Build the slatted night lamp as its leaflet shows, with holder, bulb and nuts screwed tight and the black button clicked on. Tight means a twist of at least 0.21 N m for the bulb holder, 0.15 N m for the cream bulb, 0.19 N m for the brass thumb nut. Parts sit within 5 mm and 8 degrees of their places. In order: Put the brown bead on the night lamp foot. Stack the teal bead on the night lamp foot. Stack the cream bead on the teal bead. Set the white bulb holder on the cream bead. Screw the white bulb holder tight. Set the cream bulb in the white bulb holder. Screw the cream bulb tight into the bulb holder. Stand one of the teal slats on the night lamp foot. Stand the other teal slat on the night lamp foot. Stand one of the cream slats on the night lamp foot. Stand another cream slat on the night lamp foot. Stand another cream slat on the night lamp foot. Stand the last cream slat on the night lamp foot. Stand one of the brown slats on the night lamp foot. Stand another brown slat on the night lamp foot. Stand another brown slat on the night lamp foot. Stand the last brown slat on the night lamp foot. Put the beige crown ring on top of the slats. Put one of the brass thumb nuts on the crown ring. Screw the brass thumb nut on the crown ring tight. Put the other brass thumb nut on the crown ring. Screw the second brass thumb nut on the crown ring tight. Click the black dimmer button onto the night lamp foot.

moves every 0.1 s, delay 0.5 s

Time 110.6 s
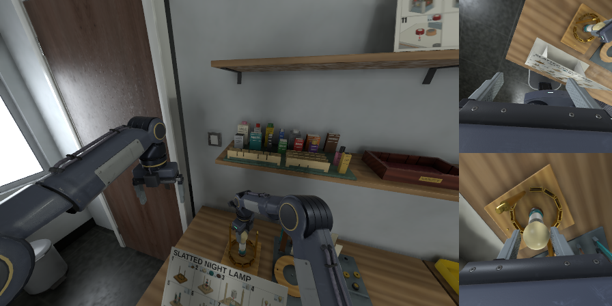C524 R515669382500600500551500586052e544569321 L446584349500600500600500505110e428544275

R500500499500443500500
R500499499500446500500
R500499499500465500500
hold
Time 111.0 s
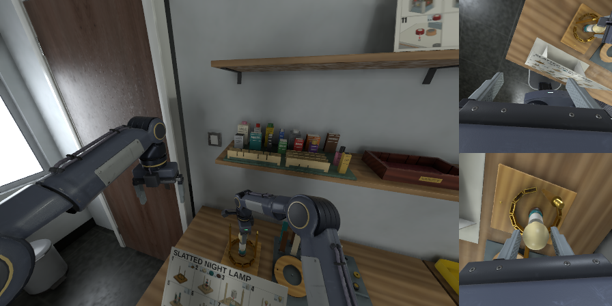C524 R515668382500600500470500596052e550571323 L446584349500600500600500505110e428544275

hold
hold
R500500499501500501494
hold
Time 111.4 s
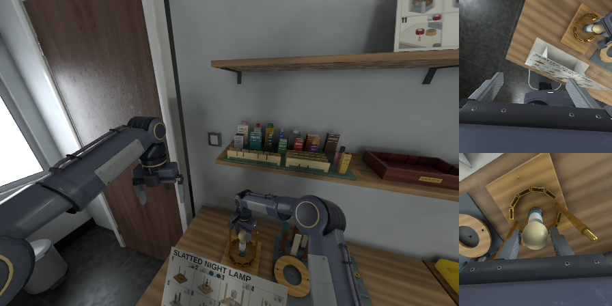C524 R515668382501600500416501553044e555574324 L446584349500600500600500505110e428544275

hold
R500500499500523500500
R500500499500546500500
R500500499500557501500
R500500499500557500500
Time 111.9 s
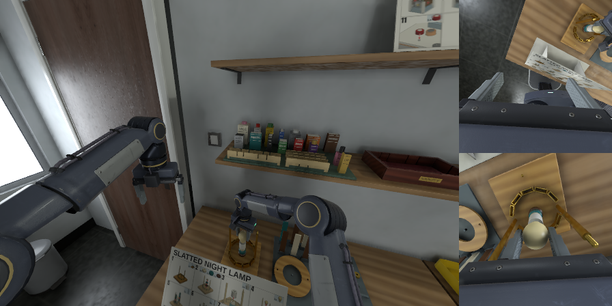C524 R515668382500600500415500552044e555574324 L446584349500600500600500505110e428544275

R500500499500557500500
R500500499500557500500
R500500499500556500500
R500500498500555500500
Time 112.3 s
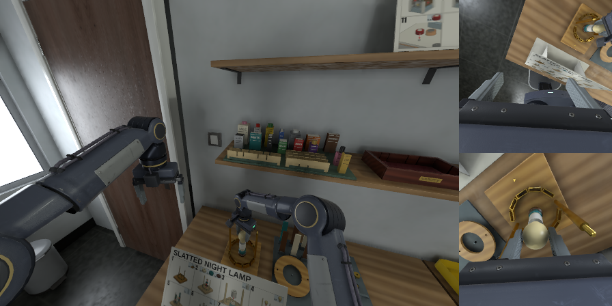C524 R515668382500600500444500583044e552572323 L446584349500600500600500505110e428544275

R500500498500542500500
R500500498500528500500
R500500498500520500500
R500500498500518500500
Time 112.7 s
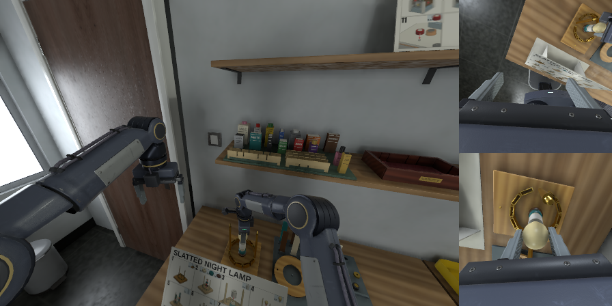C524 R515668382500600500523500597044e546570321 L446584349500600500600500505110e428544275

R500500498500519500500
R500500498500521500500
R500500498499534500500
R500500498499548500500
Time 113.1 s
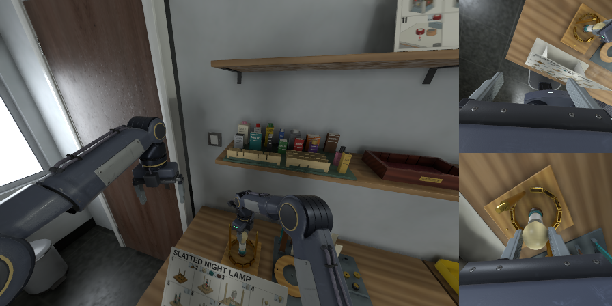C524 R515669382500600500572500570044e542569320 L446584349500600500600500505110e428544275

R500500498500555500500
R499500498500553500500
R499500498500541500500
R499500498500527500500
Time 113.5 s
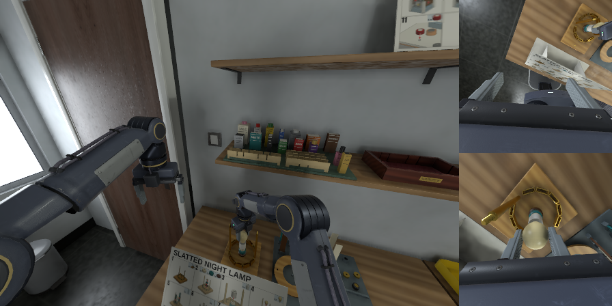C524 R515669382499600501590500544044e539568319 L446584349500600500600500505110e428544275

R499500498499520500500
R499500498499519500500
R499500498500519500500
R499500498500519500500
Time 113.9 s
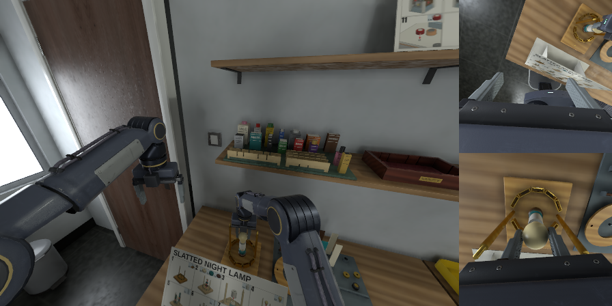C524 R515669382500600501595500470044e533567317 L446584349500600500600500505110e428544275

R499500498500518500500
R499500498500518500500
R499500498500518500500
R499500498500518501500e491503499
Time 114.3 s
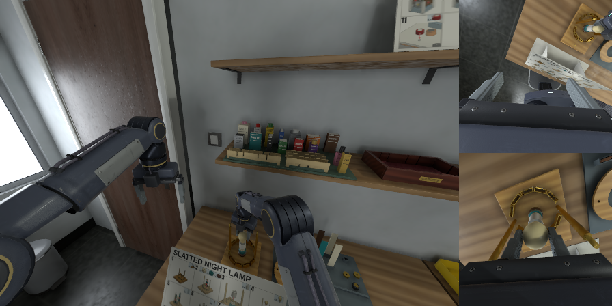C524 R515669382500600500581500441044e530568317 L446584349500600500600500505110e428544275

R499500498499518501500
R498500498500521500515
R499500498500534500507
R498500498500543500500
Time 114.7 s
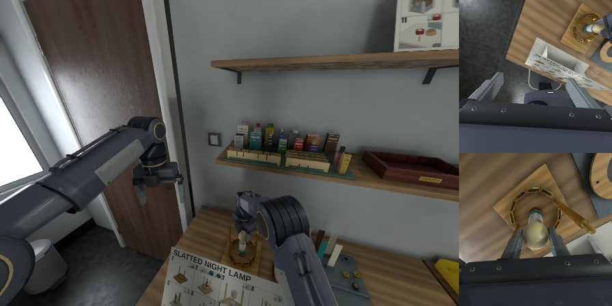C524 R516669382500600501562500422044e527568316 L446584349500600500600500505110e428544275

R498500498500524500500
R499500499500497500500
R501499500500483501500
R501499500500481501500
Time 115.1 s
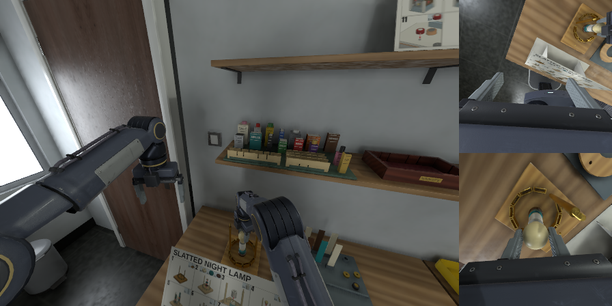C524 R516669382500600501534500406044e523568315 L446584349500600500600500505110e428544275

R501499499500481500500
R501499499500478500500
R501499499500465500500
R501499499500452500500
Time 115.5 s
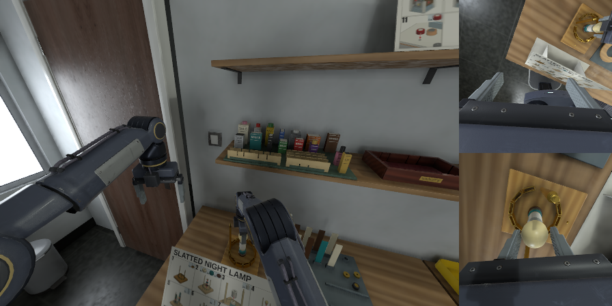C524 R515669382500600500513500401051e522569315 L446584349500600500600500505110e428544275

R500500499500445500500
R500499499500443500500
R501499499500444500500
R501499499500446500500
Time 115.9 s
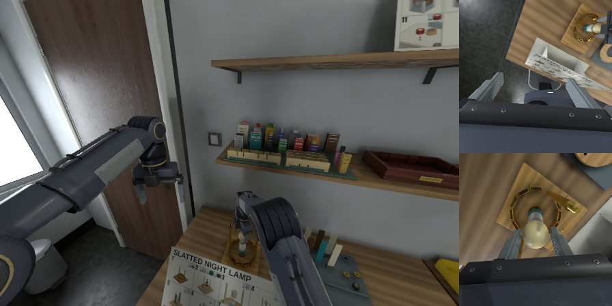C524 R515669382500600500543500410051e526568316 L446584349500600500600500505110e428544275

R501500499500458500500
R500499499500473500500
R500499498500480500500
R500499499500482500500
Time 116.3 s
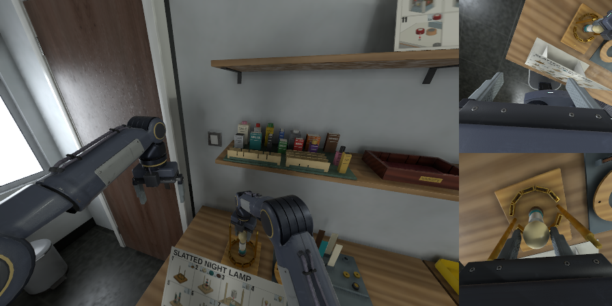C524 R515669382500600500598500478051e533568318 L446584349500600500600500505110e428544275

R500500499500481500500
R500500499500479500500
R501500499500466500500
R501499499500455500500
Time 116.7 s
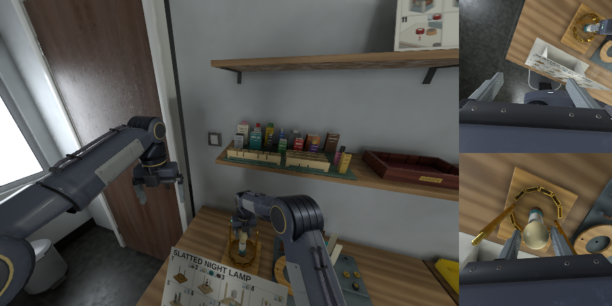C524 R515669382500600500597500523051e538568319 L446584349500600500600500505110e428544275

R501499499500460500500
R500499499500473500500
R500499499500480500500
R500499499500482500500
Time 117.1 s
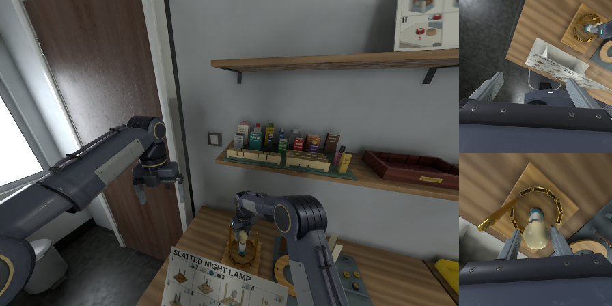C524 R515669382500600500580500559051e541569320 L446584349500600500600500505110e428544275

R501499499501482500500
R500499499500479501500
R500499499500466500500
R500500499500452500500
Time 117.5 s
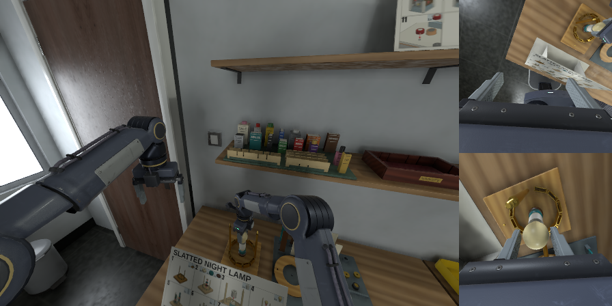C524 R515669382500600500548500588051e545570321 L446584349500600500600500505110e428544275

R501500499500445500500
R501499499500443500489
R500499499500442500500
R500500499500446500500
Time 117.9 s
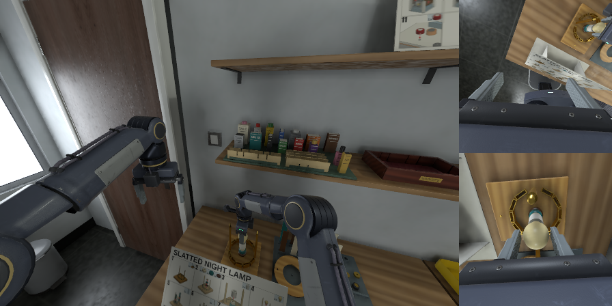C524 R515669382500600500518500598051e548570322 L446584349500600500600500505110e428544275

R500500499500467500500
hold
hold
hold
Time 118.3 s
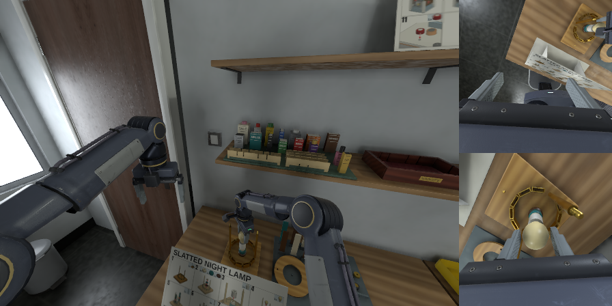C524 R515669382500600500433500575051e554573324 L446584349500600500600500505110e428544275

R500499499500500501495
hold
hold
R500500499501523500500
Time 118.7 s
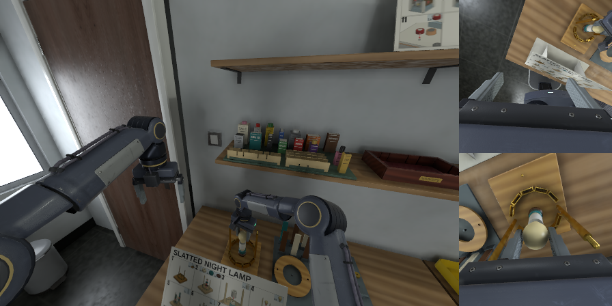C524 R515669382501600500415501552044e556575324 L446584349500600500600500505110e428544275

R500500499501546500500
R500500499500556500500
R500500499500556500500
R500500499500558500500
R500500499500557500500
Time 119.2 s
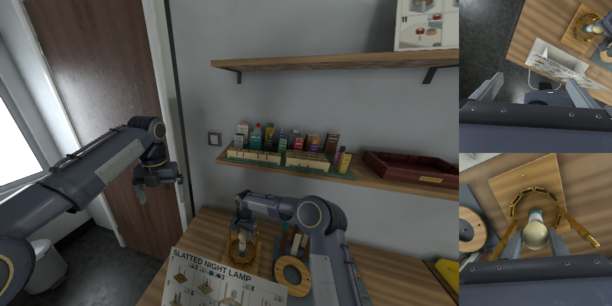C524 R515669382500600500422500562044e555574324 L446584349500600500600500505110e428544275

R500500499500557500500
R500500498500558500500e481494495
R500500498500557500500
R500500498500558500500
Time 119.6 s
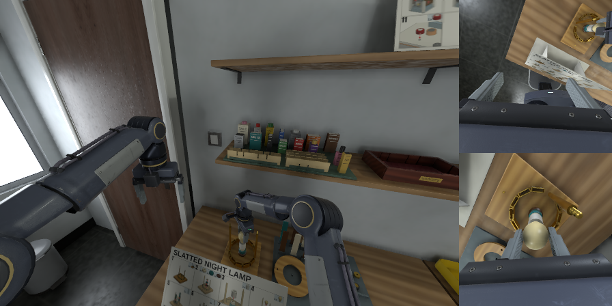C524 R515669382500600500482500598044e549571322 L446584349500600500600500505110e428544275

R500500498500556500500
R500499498500554500500
R500499498500542500500
R500499498500527500500
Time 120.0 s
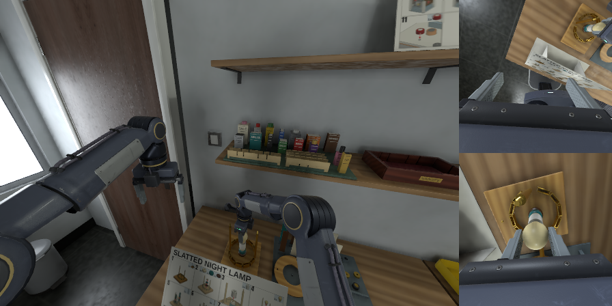C524 R515669382500600500562500579044e542569320 L446584349500600500600500505110e428544275

R499499498500520500500
R499499498500519500500
R499499498499518500500
R499499498499519500500
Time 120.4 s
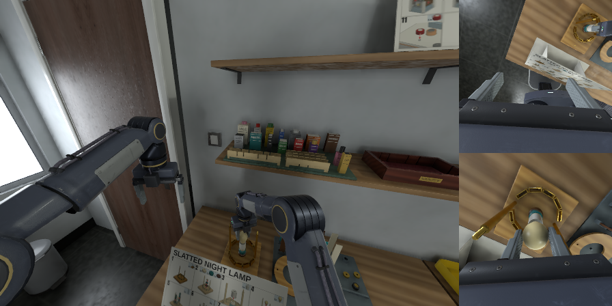C524 R515669382500600500599500511044e536568318 L446584349500600500600500505110e428544275

R499499498500519500500
R499499498500518500500
R499499498500518500500
R499499498500519500500
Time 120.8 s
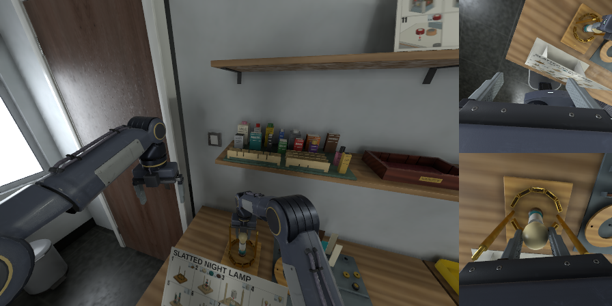C524 R515669382500600501598500480044e533568318 L446584349500600500600500505110e428544275

R499499498500519500500
R499499498500520500500
R499499498500533500500
R499499498500546500514
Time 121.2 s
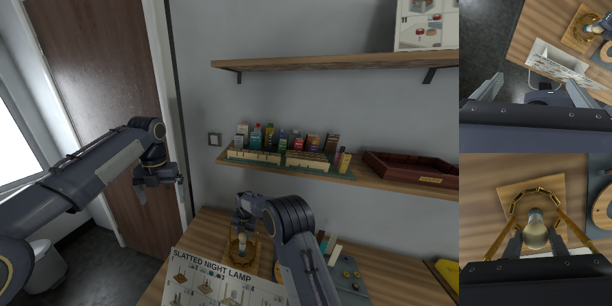C524 R515669382500600500589500454044e531568317 L446584349500600500600500505110e428544275

R499499498500540500508
R499499498500527501500
R498499498500521501500
R499499499500518500500
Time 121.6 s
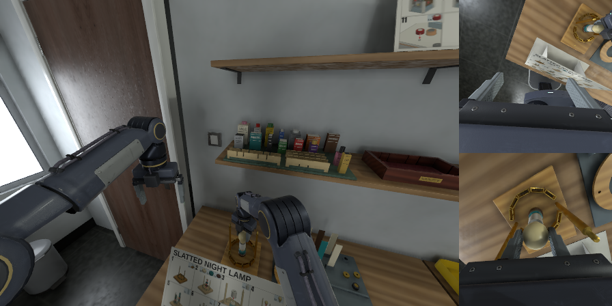C524 R515669382500600501564500423044e527568316 L446584349500600500600500505110e428544275

R500500499500518500500
R501500499500513500500
R501499499500488500500
R501499499500460500500
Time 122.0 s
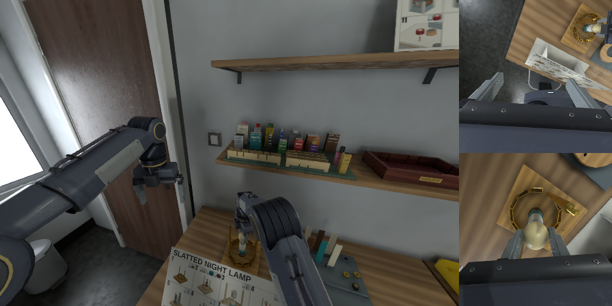C524 R515669382500600501525501403052e523568315 L446584349500600500600500505110e428544275

R501499499500446500500
R501499499500443500500
R500499499500442500500
R500499500500442500500
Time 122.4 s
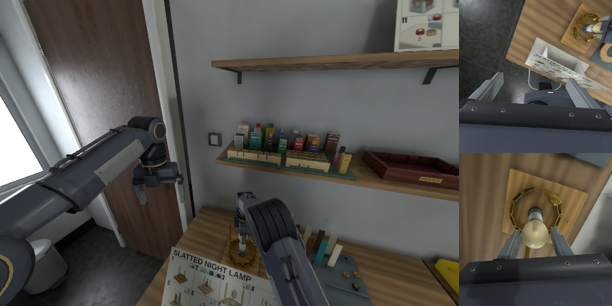C524 R515669382500600500506500400052e522569315 L446584349500600500600500505110e428544275

R500499500500443500500
R501499499500443500500
R501499498500443500500
R501499498500443500500
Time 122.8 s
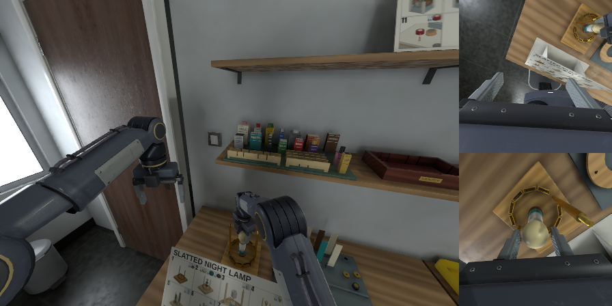C524 R515669382500600500574500432052e530568317 L446584349500600500600500505110e428544275

R500499499500442500500e513504505
R500499499500443500500
R500499499500444500500
R501500499500444500500
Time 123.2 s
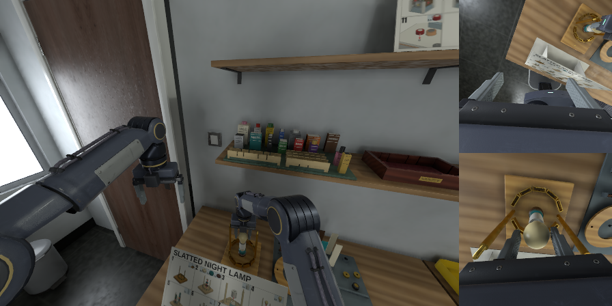C524 R515669382500600500600500509052e538568319 L446584349500600500600500505110e428544275

R501500500500444500500
R500499499500443500500
R500499499500443500500
R500499499500443500488
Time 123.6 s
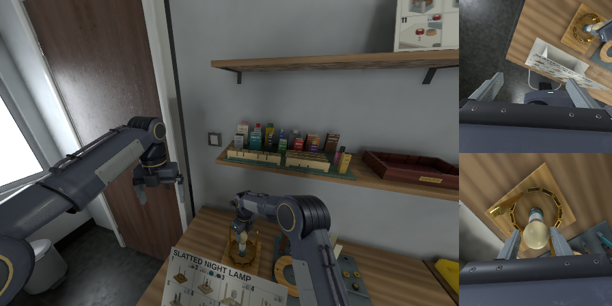C524 R515669382500600500559500581052e544569321 L446584349500600500600500505110e428544275

R500500499500443500500
R500500499500447501500
R500500499501465501500
hold
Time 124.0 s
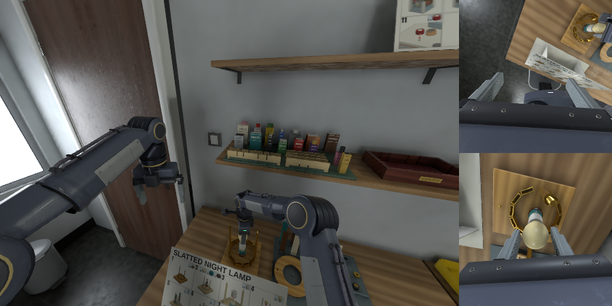C524 R515669382500600500480500598052e550572323 L446584349500600500600500505110e428544275

R500500500501498500500
R500500500500500500494
hold
hold
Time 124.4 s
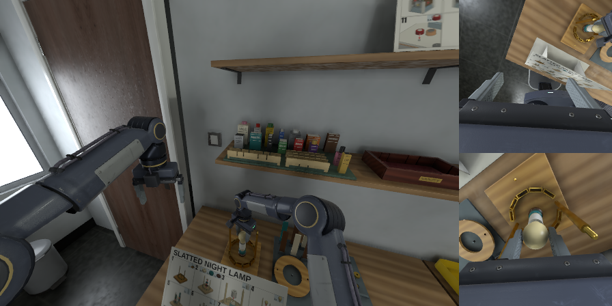C524 R515669382500600499417500556044e555574325 L446584349500600500600500505110e428544275

R500500499500524500500
R500500499500547500500
R500500499501556500500
R500500499501557500500
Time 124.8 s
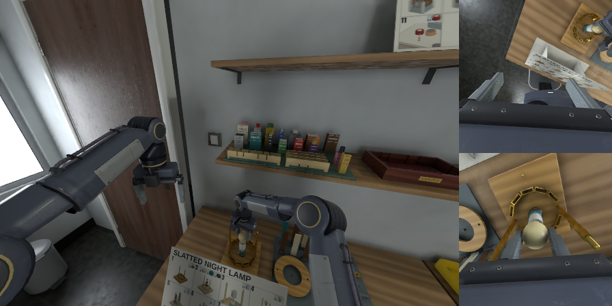C524 R515669382500600500414500552044e555575325 L446584349500600500600500505110e428544275

R500500499500557500500
R500500499500557500500
R500500499500557500500
R500500498500557500500
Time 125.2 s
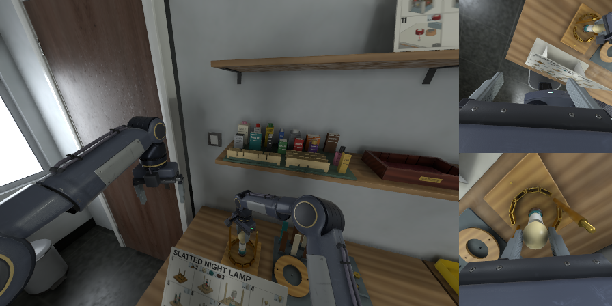C524 R515669382500600500453500588044e552572323 L446584349500600500600500505110e428544275

R500500498500557500500
R500500498500557500500
R500500498500557500500
R500500498500557500500
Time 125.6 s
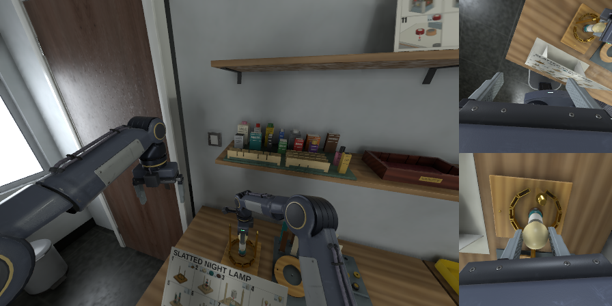C524 R515669382500600500534500594044e546570322 L446584349500600500600500505110e428544275

R500500498500557500500
R500500497500555500500
R499500497500541500500
R499500498499527500500
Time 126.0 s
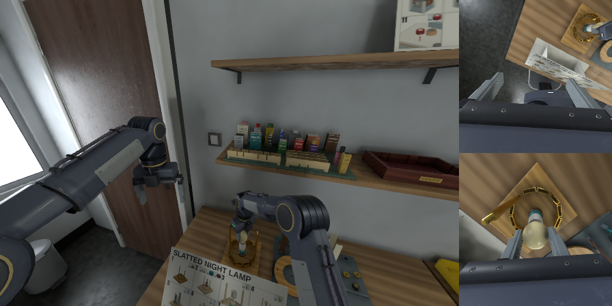C524 R515669382500600500593500537044e539568319 L446584349500600500600500505110e428544275

R499500498499520500500
R499500498500519500500
R499500498500519500500
R499500498500519500500e490502499
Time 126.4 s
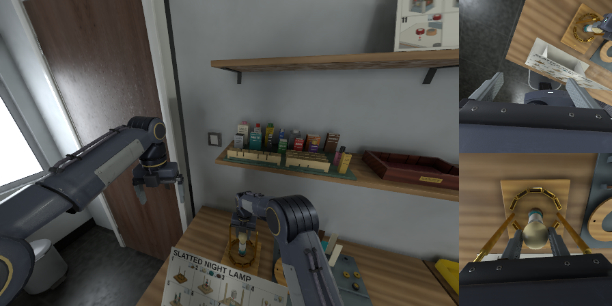C524 R515669382500600501594500465044e533568318 L446584349500600500600500505110e428544275

R499500498500518500500
R499500498500518501500
R499500498500518501500
R498500498500519500500
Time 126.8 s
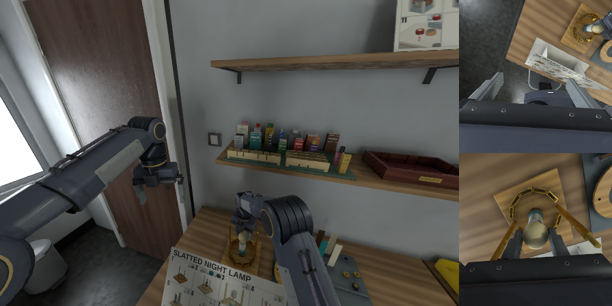C524 R516669382500600501579500439044e530568317 L446584349500600500600500505110e428544275

R498500498500519500500
R500499499500496500500
hold
hold
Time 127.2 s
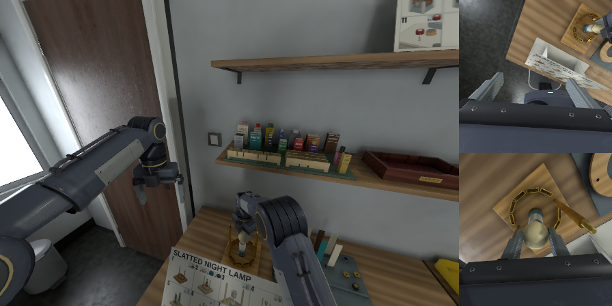C524 R516669382500600500560500420044e527568316 L446584349500600500600500505110e428544275

hold
hold
R500499499500519500490
R500499499500536501500
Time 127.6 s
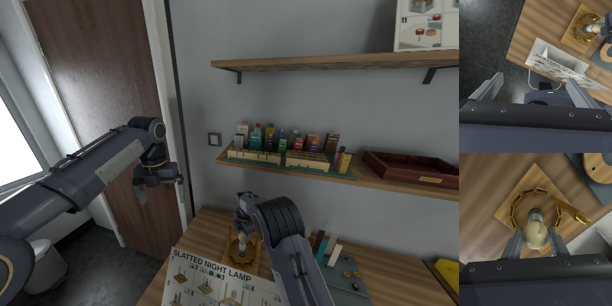C524 R516669382501600501555500417044e526568316 L446584349500600500600500505110e428544275

R500499499500529500500
R500499499500512500500
hold
hold
hold
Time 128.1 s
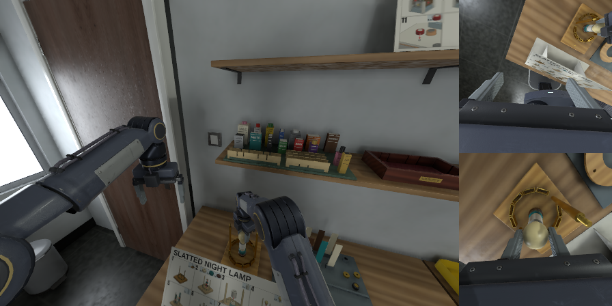C524 R516669382501600500541500409044e524569316 L446584349500600500600500505110e428544275

hold
R500499499500501500515
R500499499500501500514
hold
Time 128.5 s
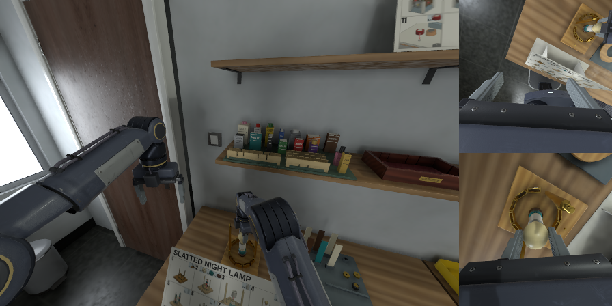C524 R516669382501600500524500403043e523569316 L446584349500600500600500505110e428544275

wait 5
R501492499
R501480499
R504470503501502500467
R510470508500505500500
R519475517500508500500
